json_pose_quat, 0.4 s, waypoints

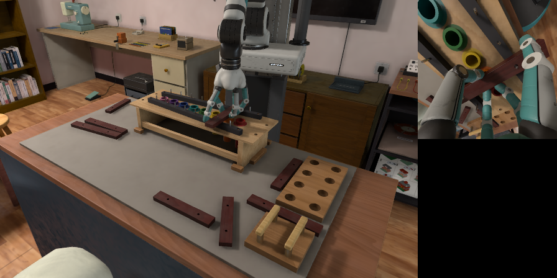R 481 40 151, 0 -1 -100, 24 97 -1, 30, tips 0 -24 146, 90 -29 145, 14 18 146, -14 18 146, -90 -29 145. Base. Camera 1354 310 571, -81 -32 -50, -36 93 0
{"arm": {"position": [0.481, 0.040, 0.151], "rotation": [0.001, 0.120, 0.993, -0.004], "gripper": 0.030, "thumb": [0.000, -0.024, 0.146], "index": [0.090, -0.029, 0.145], "middle": [0.014, 0.018, 0.146], "ring": [-0.014, 0.018, 0.146], "little": [-0.090, -0.029, 0.145]}, "base": [0.000, 0.000, 0.000]}

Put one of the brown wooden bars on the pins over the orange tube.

{"arm": {"position": [0.480, 0.038, 0.152], "rotation": [0.002, 0.121, 0.993, -0.003], "gripper": 0.033, "thumb": [0.000, -0.025, 0.146], "middle": [0.016, 0.020, 0.146], "ring": [-0.015, 0.019, 0.146], "little": [-0.089, -0.029, 0.145]}}
